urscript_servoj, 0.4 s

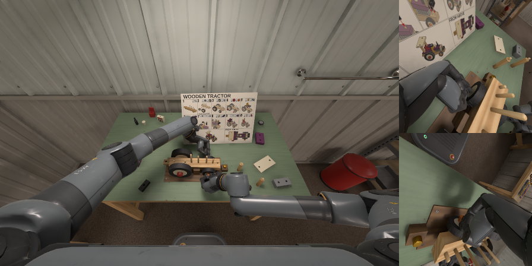R joints 27 56 -84 123 5 -38 -60, 406 -48 873, 83 17 -53, -51 62 -60, 0, tips 26 41 82, 23 39 120, 6 44 75, -13 40 67. L joints 54 16 -61 48 101 -66 6, 520 -43 860, -77 -29 -57, -61 62 49, 0, tips 23 -44 81, 23 -45 123, 6 -44 75, -13 -40 67. Torso joints 777. Base. Head 0 50. Camera 124 -2 1528, 64 0 -76, 0 -100 0
servoj([0.4710, 0.9857, -1.4721, 2.1445, 0.0850, -0.6648, -1.0477]) # right
rq_move(255) # right
set_thumb([0.026, 0.041, 0.082]) # right
set_index([0.023, 0.039, 0.120]) # right
set_middle([0.006, 0.044, 0.075]) # right
set_ring([-0.013, 0.040, 0.067]) # right
servoj([0.9400, 0.2717, -1.0713, 0.8327, 1.7700, -1.1503, 0.1042]) # left
rq_move(255) # left
set_thumb([0.023, -0.044, 0.081]) # left
set_index([0.023, -0.045, 0.123]) # left
set_middle([0.006, -0.044, 0.075]) # left
set_ring([-0.013, -0.040, 0.067]) # left
set_torso([0.777])
set_base([0.000, 0.000, 0.0000])
set_head([0.0016, 0.8725])

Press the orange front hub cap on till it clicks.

servoj([0.4170, 0.9819, -1.4825, 2.1727, 0.0178, -0.6922, -1.0279]) # right
set_thumb([0.026, 0.041, 0.080]) # right
set_index([0.025, 0.062, 0.128]) # right
servoj([0.9668, 0.2360, -1.0542, 0.7507, 1.7773, -1.1738, 0.0628]) # left
set_thumb([0.024, -0.044, 0.080]) # left
set_index([0.023, -0.046, 0.124]) # left
set_ring([-0.013, -0.041, 0.067]) # left
set_base([0.000, 0.000, 0.0012])
set_head([0.0016, 0.8736])
